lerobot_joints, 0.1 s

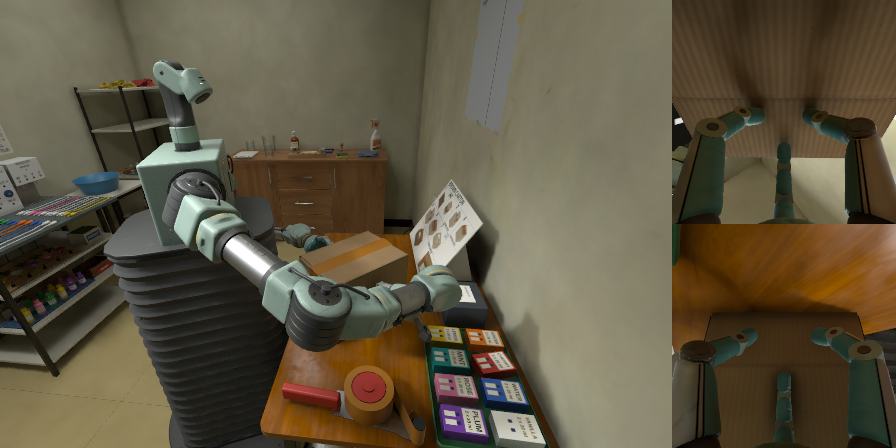R joints 62 57 -75 77 -89 96 -6, 463 -292 84, -21 64 -74, -94 8 33, 69, tips 0 -43 147, 37 21 147, -36 21 147. L joints 9 27 -43 112 -82 29 36, 386 -58 124, 31 -95 6, 83 24 -50, 49, tips 0 33 147, 28 -17 146, -28 -16 147. Torso joints 348. Base. Camera 182 -881 662, 23 87 -44, 96 -27 -3
{"right_j1.pos": 62.1, "right_j2.pos": 56.5, "right_j3.pos": -74.6, "right_j4.pos": 77.1, "right_j5.pos": -89.5, "right_j6.pos": 96.1, "right_j7.pos": -5.7, "right_grip.pos": 48, "right_thumb_x.pos": 0.0, "right_thumb_y.pos": -42.9, "right_thumb_z.pos": 146.8, "right_index_x.pos": 36.8, "right_index_y.pos": 21.5, "right_index_z.pos": 146.7, "right_middle_x.pos": -35.9, "right_middle_y.pos": 21.0, "right_middle_z.pos": 146.8, "left_j1.pos": 9.0, "left_j2.pos": 27.0, "left_j3.pos": -42.8, "left_j4.pos": 112.0, "left_j5.pos": -81.6, "left_j6.pos": 28.7, "left_j7.pos": 35.5, "left_grip.pos": 35, "left_thumb_x.pos": 0.0, "left_thumb_y.pos": 32.6, "left_thumb_z.pos": 146.5, "left_index_x.pos": 28.5, "left_index_y.pos": -16.8, "left_index_z.pos": 146.5, "left_middle_x.pos": -28.1, "left_middle_y.pos": -16.2, "left_middle_z.pos": 146.5, "t1.pos": 348.0, "forward.pos": 0.0, "left.pos": 0.0, "turn_left.pos": 0.0}

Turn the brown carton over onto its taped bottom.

{"right_j1.pos": 62.8, "right_j2.pos": 56.8, "right_j3.pos": -74.5, "right_j4.pos": 78.5, "right_j5.pos": -89.6, "right_j6.pos": 96.6, "right_j7.pos": -4.4, "right_grip.pos": 49, "right_thumb_x.pos": 0.0, "right_thumb_y.pos": -43.2, "right_thumb_z.pos": 146.8, "right_index_x.pos": 37.1, "right_index_y.pos": 21.4, "right_index_z.pos": 146.9, "right_middle_x.pos": -37.4, "right_middle_y.pos": 21.6, "right_middle_z.pos": 147.3, "left_j1.pos": 10.5, "left_j2.pos": 27.3, "left_j3.pos": -43.9, "left_j4.pos": 113.2, "left_j5.pos": -83.5, "left_j6.pos": 27.4, "left_j7.pos": 38.9, "left_grip.pos": 35, "left_thumb_x.pos": 0.0, "left_thumb_y.pos": 33.4, "left_thumb_z.pos": 146.9, "left_index_x.pos": 28.2, "left_index_y.pos": -16.4, "left_index_z.pos": 147.1, "left_middle_x.pos": -28.5, "left_middle_y.pos": -16.4, "left_middle_z.pos": 146.9, "t1.pos": 348.0, "forward.pos": 0.1, "left.pos": 0.0, "turn_left.pos": 0.0}
